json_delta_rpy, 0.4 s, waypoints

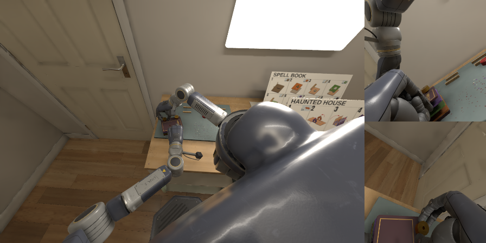R 503 -278 69, 0 0 -100, 84 54 0, 18, tips 15 31 124, 24 65 125, 6 63 125, -10 40 63, -21 39 57. L 394 -296 52, 52 -44 -73, -56 47 -68, 0, tips 21 -44 80, 18 -46 124, 6 -43 74, -10 -40 66, -22 -39 60. Base. Head -41 52. Camera 90 -52 627, 46 -41 -79, -66 -75 0

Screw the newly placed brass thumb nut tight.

{"right": {"position": {"x": -0.8, "y": 1.9, "z": -0.9}, "rotation": {"roll": -0.4, "pitch": 0.4, "yaw": -42.8}, "grip": 0.02, "thumb": {"thumb_x": 1.7, "thumb_y": 13.2, "thumb_z": -4.2}, "index": {"index_x": -1.0, "index_y": -5.9, "index_z": -1.9}, "middle": {"middle_x": 0.3, "middle_y": -8.5, "middle_z": -2.6}, "ring": {"ring_x": 0.0, "ring_y": 0.2, "ring_z": -4.7}, "little": {"little_x": 0.1, "little_y": 1.0, "little_z": -3.6}}, "left": {"position": {"x": 0.1, "y": -0.3, "z": 0.3}, "thumb": {"thumb_x": 0.0, "thumb_y": -0.1, "thumb_z": -0.1}, "index": {"index_x": -0.3, "index_y": -1.6, "index_z": 1.0}, "middle": {"middle_x": 0.3, "middle_y": 0.3, "middle_z": 0.0}, "ring": {"ring_x": 0.0, "ring_y": 0.0, "ring_z": -0.1}, "little": {"little_x": 0.2, "little_y": 0.1, "little_z": 0.6}}, "base": {"forward": 0.1, "left": 0.0, "turn_left": 0.0}, "head": {"pan": 0.1, "tilt": 0.0}}
